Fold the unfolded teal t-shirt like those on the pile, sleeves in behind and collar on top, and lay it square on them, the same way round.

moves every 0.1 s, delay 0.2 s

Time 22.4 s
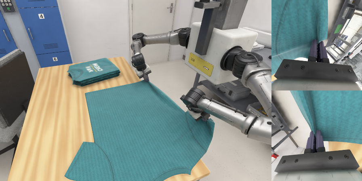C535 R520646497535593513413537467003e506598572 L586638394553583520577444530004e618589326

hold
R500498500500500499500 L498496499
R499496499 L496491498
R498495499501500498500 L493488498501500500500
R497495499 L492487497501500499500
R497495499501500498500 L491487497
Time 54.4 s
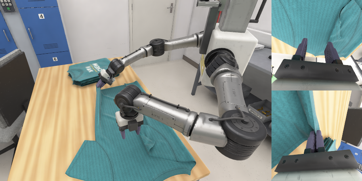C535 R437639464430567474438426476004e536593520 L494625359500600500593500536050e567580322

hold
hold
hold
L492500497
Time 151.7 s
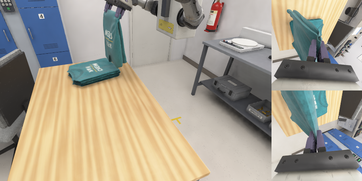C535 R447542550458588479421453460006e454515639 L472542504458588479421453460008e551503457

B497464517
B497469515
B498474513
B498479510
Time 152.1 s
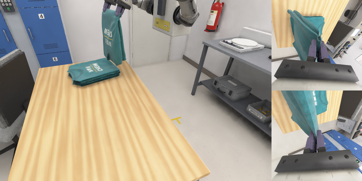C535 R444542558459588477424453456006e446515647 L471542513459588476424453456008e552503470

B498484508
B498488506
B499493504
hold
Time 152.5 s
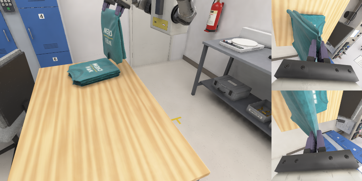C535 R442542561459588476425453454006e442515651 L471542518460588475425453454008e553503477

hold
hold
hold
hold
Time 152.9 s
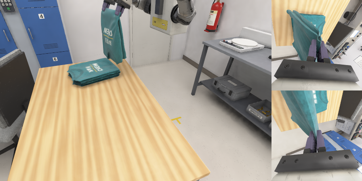C535 R442542561459588476425453454006e442515651 L471542518460588475425453454008e553503477

hold
hold
hold
hold
hold
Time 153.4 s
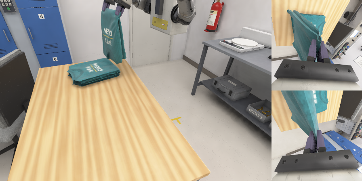C535 R442542561459588476425453454006e442515651 L471542518460588475425453454008e553503477

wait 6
R499500499500499500500 L499500500500499500500
R498500499500498500500 L498500500500498500500
R496500499 L496500499500498501500
R495499499499499501500 L495500498
R494499498 L494500498500500501500
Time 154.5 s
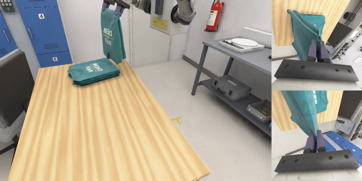C535 R441542561460588475425453453006e442515651 L470542518460588474426452453008e552502478

R494500498499500502500 L493500498499500502500
R492500497499500502500 L492500497
R491500497499500502500 L491501497499499502500
R490500497499500502500 L490500496499500502500
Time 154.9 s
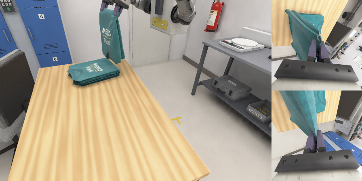C535 R439542560458587474426450454006e442516651 L467542517458587474426451454008e551503478

R489500497499499502500 L489500496499500503500
R488500496499499503500 L488500496498500503500
R487499495498500503500 L487500496498499503500
R486499495498500503500 L486500495498500503500
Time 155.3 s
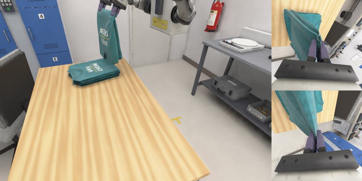C535 R434542559456585472428448454006e441517651 L463543515455585472428447455008e548504479

R485499495498500503500 L485500494499500503500
R485500495498500504500 L484501494498500504500
R484500494498500504500 L484501495498499504500e494499504
R483501494498499504500 L483500494498499504500
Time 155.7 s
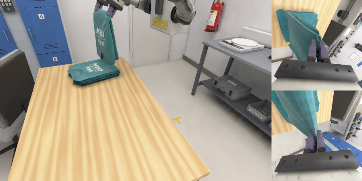C535 R428542557452582470430443456006e441518650 L457543513452582470430443456008e545505479

R482500493498499504500 L482499494498500504500
R482500493497500504500 L482501493497500504500
R482500493497500504500 L481501493497500504500
R481500493497500504500e500501498 L481501492498500505500
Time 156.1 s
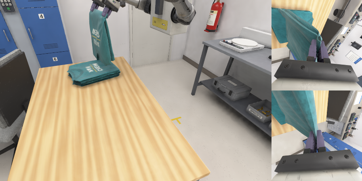C535 R421542554448579467433439458006e440520649 L449543510448579467433439458008e542506481

R480500492498500505500 L480500492498500505500
R480500492497500505500 L480501492497500505500
R480501492497499505500 L480501492497500505500e490502505
R480500492497500505500 L480501491497499505500
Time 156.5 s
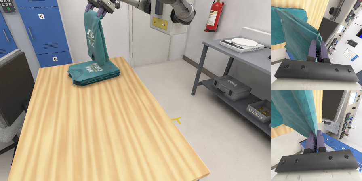C535 R413543551443575465437433460006e440521647 L441544507444575465437433460008e538508483

R480500491497500505500 L479500491497500505500
R479500491497500505500 L479501491497500505500
R479501491497500505500 L479501490497500505500
R480501490497500505500 L479501491497500505500
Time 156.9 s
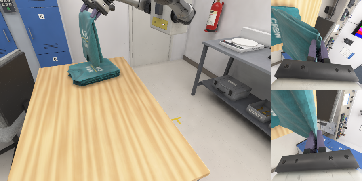C535 R404543547439569462441428463006e440523645 L433544503439569462441428463008e534510485

R480501490497500505500 L479501490497500505500e491504506
R480500491497500505500 L480502490497500505500
R480501491497500505500 L480502491497500505500
R480502491496500505500 L480502490497500505500
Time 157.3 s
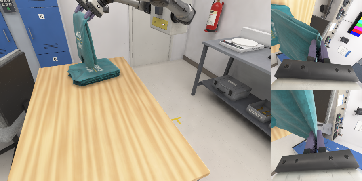C535 R396543543435564459446423466006e440525641 L424545499435564459446423466008e530512487

R480502491496500505500 L480502490497500506500
R481501491497500505500e501503491 L480503490497500505500
R482502490497500505500e501503489 L481502491497500505500
R482502491497500505500e501504490 L482502491497500505500
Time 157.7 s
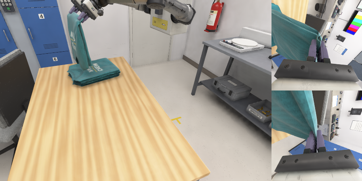C535 R388544539431558456451418469006e440528638 L416546495431558457451418469008e525516489

R482503491497500505500 L482503491497500505500
R483502491498500505500 L483503491497500504500e490506508
R483502492498500504500 L483503491498500504500e490505508
R483502492497500504500 L484502491498500504500
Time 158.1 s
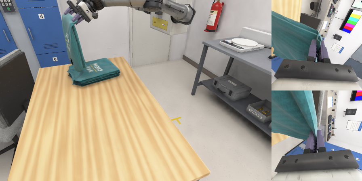C535 R380546535428552455456414472006e440530633 L408548492428552455456415472008e521519492

R484503492497500503500 L484503492498500504500
R486503492498500503500 L486503492498500503500
R487501492498500503500 L487503492498499503500
R487502493498500503500 L487502493498500503500
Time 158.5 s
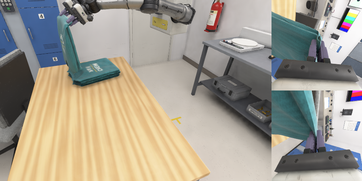C535 R374547532426547453460412475006e441532628 L402549488426548453460412474008e517523495

R488503494499500503500 L488503494498500503500
R489503494499500503500 L489503494
R490503494 L490503494499500502500
R491503494499500502500 L490503494499500502500
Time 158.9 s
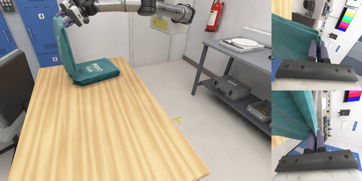C535 R369548529424544452463410476006e443535623 L397550485424544452462410476008e513526498

R491502495 L491503495499500502500
R493502496499500501500 L492502496499500502500
R493502496499500501500 L493502496
R494502496 L494502497499500501500
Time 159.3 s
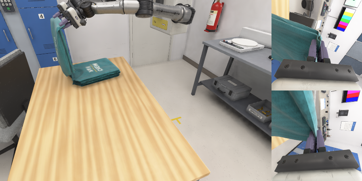C535 R365549527423542452464409477006e444536618 L393551483423542452464409477008e510529501

R495501497499500502500 L496501497499500501500
R497500498 L497501497
R498501498 L497501499
R498500499 L498501499499500501500
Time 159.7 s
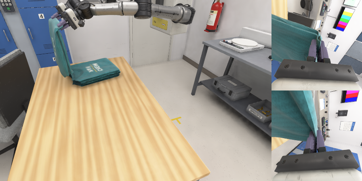C535 R363550526423541451466409478006e445537615 L391552482423541452465409478008e509531503

hold
hold
hold
L500499500
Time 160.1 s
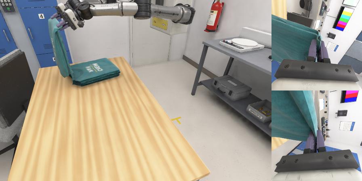C535 R363550526423541451466409478006e446538614 L391552482423540451466409479008e508532504

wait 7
R501503501 L501503501
R503507502 L503507502
R504510503 L504510503
R505510503 L505511503
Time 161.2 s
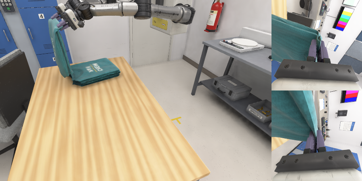C535 R363551526423541451466409478006e445538616 L391554482423541451466409479008e509532503

R505511504 L506511503
R506512505 L506512504
R507513505 L506513505e506512490
R508513506 L507514505e505516489
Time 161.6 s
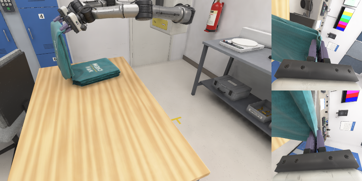C535 R366556528423541451466409478006e443540620 L394558484423540451466409479008e511533499

R509514506e495503513 L509514506e507517487
R509515507 L509513506e508516488
R510515507 L510515506e508519488
R510516507 L510515507e506518490
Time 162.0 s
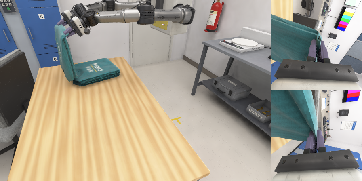C535 R370562530423541451466409478006e441542626 L397564486423541451465409479008e513540495

R511515508 L511515508e507519490
R512514508 L511514508
R513514508 L512514507
R513514508 L513513508e507525492
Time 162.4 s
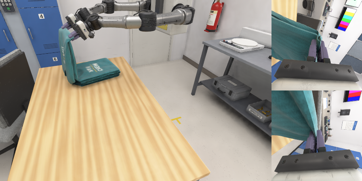C535 R374568534423541451466409478006e439545632 L402571489423541451465409479008e516547490

R513514508 L513514507e510533492
R513513508 L513514508501500500500e508529494
R513512508 L512511508e507523496
R512513508 L512512507e506523497
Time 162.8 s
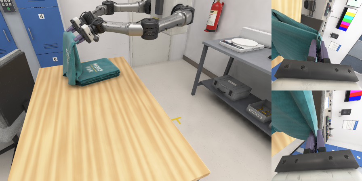C535 R380574537423541451466409478006e438548638 L407576493423541452465409478008e520557487

R512511508500500500500 L512511507e507523498
R512510508 L512510507500500500500e506522499
R512509507 L511509507e506519499
R511509507500500499500 L511508507e506516499
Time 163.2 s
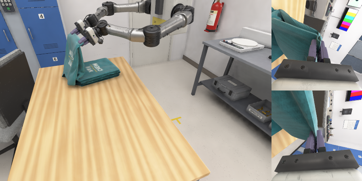C535 R385579540423541451465409478006e437550642 L412580496423541452465409478008e523566486

R510507506 L510507506500500500500e506514499
R509506506 L509506506e505513500
R508506505 L508506505e504514501
R507504505 L507505505e504512501
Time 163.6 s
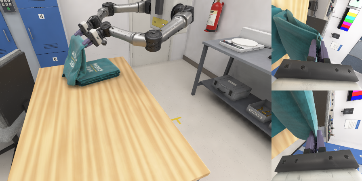C535 R390582543423542451464409478006e437552645 L417584499423542452465409477008e526572486

Le502507501
R501501501 L501500500
hold
hold
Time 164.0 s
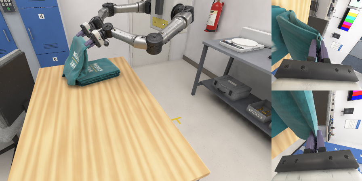C535 R392583544423542451464409478006e436553647 L419585500423542452465409477008e527575486

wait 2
L500500500
R501499500
R504501502 L504501503
R507502505 L508502505e504509500
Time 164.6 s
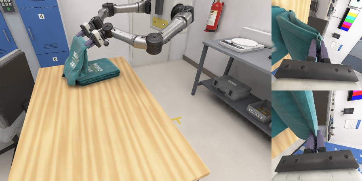C535 R392583544423542451464409478006e436553647 L419585500423542452465409477008e527575486

R509504507 L510504506e505514501
R511505507 L511505507e506516502
R512505507 L511505507e506517503
R513505507 L512505507e507520505
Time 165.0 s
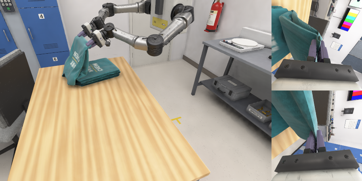C535 R395584546423542451464409478006e436554650 L422586502423542452465409477008e529580486

R513507508 L513506508e507523507
R513508509 L514507509e508524508
R514508510 L514508509e508524509
R515508509 L514508509e509523509
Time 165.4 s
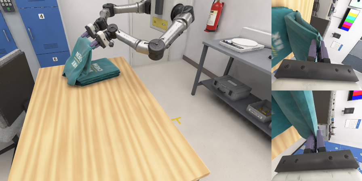C535 R400587550423542451464409478006e436555653 L427588505423542452465409477008e532589488

R515510509 L515509510e509520507
R515511509 L515511510e510520507
R515512510 L515512509e510521509
R515513510 L515512509e510518508
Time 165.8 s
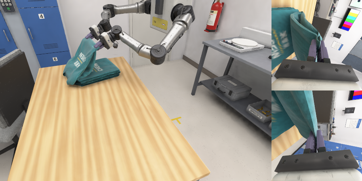C535 R406591554423542451464409478006e437558656 L433592509423542452465409478008e536598491

R515515510 L515513509500500500500
R515515509 L514515509
R514517508 L514517508500500499500
R514518509501501500500 L514517509e512516507
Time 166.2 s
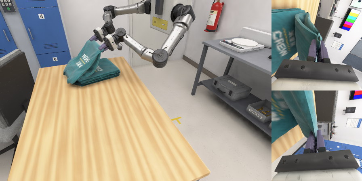C535 R413596558423542451464409478006e437562660 L439597513423542452465409477008e541604493

R513519509 L513519508e513521512
R513519509500500499500 L513519509e513519511
R513520508 L512519508500500500500
R513519508 L512519507
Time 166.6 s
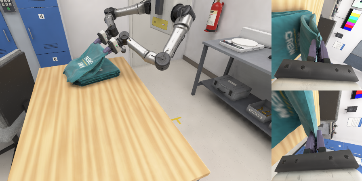C535 R418604561423543452464410477006e438566661 L445605516423543452464410477008e546612497

R512519507501500500500e502508502 L512519507500500499500e513515510
R512519507 L512519507e515519515
R511518507 L511518508
R510518507500500499500 L510518507501499500500
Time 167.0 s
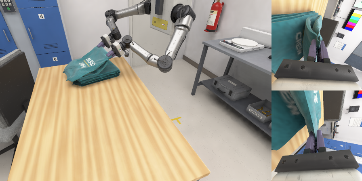C535 R424612564424544452463410477006e439570663 L450613519424544452463410477008e552618501

R510518506 L509517505
R509517505 L508517505
R509517505 L508516505e512510508
R508516505501500500500 L508516505500500499500e513513513
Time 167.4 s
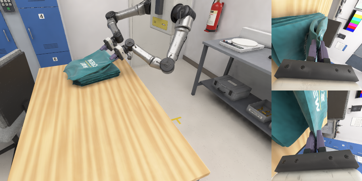C535 R428620567424545452462411476006e441575664 L454620522424545452462411476008e557622504

R507516504501500499500 L507515504e512511511
R505514504 L506514503
R505514503 L505513502500500500500
R505513503 L504512503501500499500
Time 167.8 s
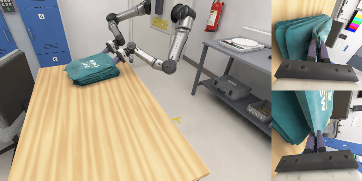C535 R431626569425546453461411476006e442579664 L457627524425546452461411476008e561626508

R504512503500500499500 L504512503
R503510503 L503510502
R502506502 L502506501
R501502500
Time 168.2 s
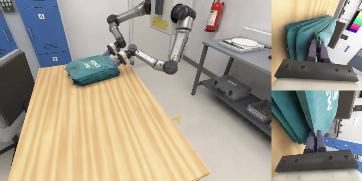C535 R433631570425547453460412476006e443582665 L459632525425547453461412475008e564628509

hold
hold
hold
hold
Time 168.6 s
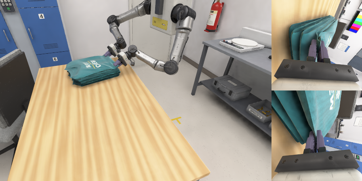C535 R433632570425547453460412476006e443582664 L459632525425547453461412475008e564628509

R501501501 L501501500
R502501501500500501500 L502502501
R503502501 L503502501499500501500
R504503501 L504502501e507505505
R504503501500500501500e500500499 L504503501e508507509
R503502501e500499499 Le507506509
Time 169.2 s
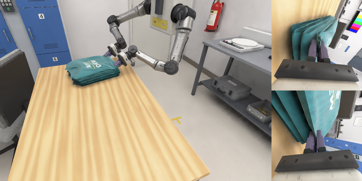C535 R434633571425546453461411476006e444583664 L460633525425546452461411476008e565629510

Re500500500 L502501501500500501500
hold
hold
R501500501
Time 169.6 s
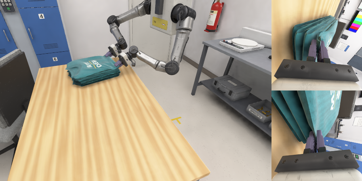C535 R435634571424545453462411476006e444583664 L461634526424545452462411476008e567630513

hold
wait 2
R501500500499500500515
hold
R500499500500500500506 L500499500500500500504
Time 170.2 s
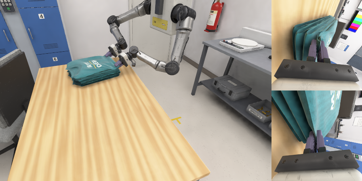C535 R435634571424545453462411476006e444583664 L461634526424545453462411476008e567630512

R500498500
R501499501500500501500 L501498500499500500509
R501499501499500501492 L501498501499500501500
R501499500499500501508 L501498501500500501509
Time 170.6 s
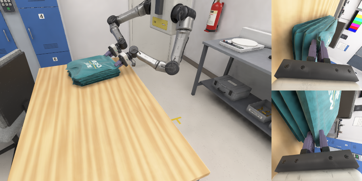C535 R435633571424545452462411476012e444583664 L461633526424545452462411476011e567630512

R500498500 L500499500500500501500
R500498500500500500516 L500499500500500500504
R500498501500500501500 L501498500499500501500
R501498500500500501504 L501499501499500501503
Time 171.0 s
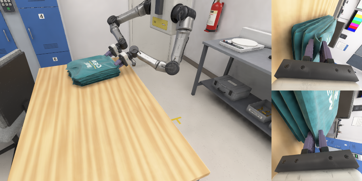C535 R435632571424544452463410477023e444583665 L461633526424544452463410476024e567630512

R502499501499500501500 L502499501
hold
R502499501 L502499501
R502499501 L502499502500500501500
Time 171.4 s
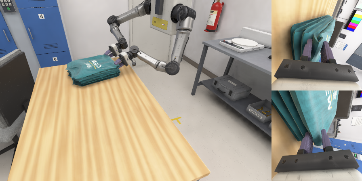C535 R435632571423542452464409478027e444584665 L461632526424543452464410477027e568631513

R504499502 L504499503
R505500504500500500503 L506500504500500500503
R508500505 L508500504
R509500506 L509499505
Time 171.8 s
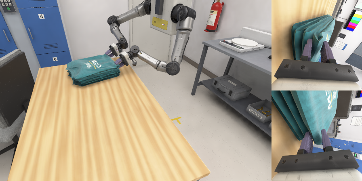C535 R437631572423542452464409478027e444584666 L463632527423542452464409477027e569631513

R510499506e500499502 L509499506
R510499506 L510499506
R510498506501500499500 L510498507501500499500
R511497507502500498500 L511497507501500498500e504501500
